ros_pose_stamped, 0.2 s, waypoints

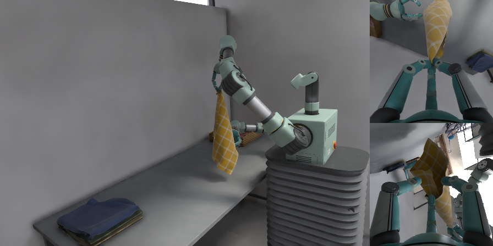R 495 -4 955, -34 92 -17, -62 -8 78, 48, tips 0 -32 146, 28 16 147, -28 16 147. L 468 131 1315, 31 -5 -95, -75 60 -28, 0, tips 0 9 149, 4 -5 146, -5 -2 146. Base. Camera -322 1380 1492, 63 -74 -24, -77 -63 -8
right_pose: {position: {x: 0.4945, y: -0.0039, z: 0.9551}, orientation: {x: -0.372, y: 0.669, z: 0.636, w: 0.099}}
right_gripper: {position: 0.0480}
right_thumb: {thumb_x: 0.0000, thumb_y: -0.0320, thumb_z: 0.1465}
right_index: {index_x: 0.0275, index_y: 0.0159, index_z: 0.1467}
right_middle: {middle_x: -0.0276, middle_y: 0.0164, middle_z: 0.1467}
left_pose: {position: {x: 0.4684, y: 0.1309, z: 1.3149}, orientation: {x: -0.438, y: 0.884, z: -0.092, w: 0.131}}
left_gripper: {position: 0.0000}
left_thumb: {thumb_x: 0.0000, thumb_y: 0.0092, thumb_z: 0.1489}
left_index: {index_x: 0.0038, index_y: -0.0048, index_z: 0.1462}
left_middle: {middle_x: -0.0051, middle_y: -0.0023, middle_z: 0.1463}
base: {forward: 0.0000, left: 0.0000, turn_left: 0.000}

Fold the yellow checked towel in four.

right_pose: {position: {x: 0.4937, y: -0.0013, z: 0.9547}, orientation: {x: -0.372, y: 0.669, z: 0.636, w: 0.099}}
right_gripper: {position: 0.0478}
right_index: {index_x: 0.0275, index_y: 0.0158, index_z: 0.1467}
right_middle: {middle_x: -0.0275, middle_y: 0.0164, middle_z: 0.1468}
left_gripper: {position: 0.0544}
left_thumb: {thumb_x: 0.0000, thumb_y: -0.0291, thumb_z: 0.1193}
left_index: {index_x: -0.0331, index_y: 0.0191, index_z: 0.1056}
left_middle: {middle_x: 0.0326, middle_y: 0.0188, middle_z: 0.1054}
base: {forward: -0.0001, left: 0.0001, turn_left: 0.000}
